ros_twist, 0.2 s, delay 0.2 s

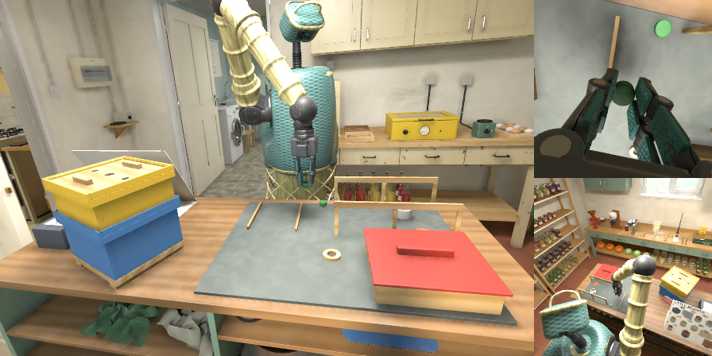R 583 7 148, 0 1 -100, 22 97 1, 24. Base. Camera 1518 -21 497, -94 -10 -34, -8 99 -7

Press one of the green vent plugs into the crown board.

twist: {linear: {x: 0.105, y: -0.198, z: 0.091}, angular: {x: 0.00, y: -0.02, z: -0.34}}
gripper: {position: 0.015}
cmd_vel: {linear: {x: 0.000, y: 0.000}, angular: {z: 0.00}}
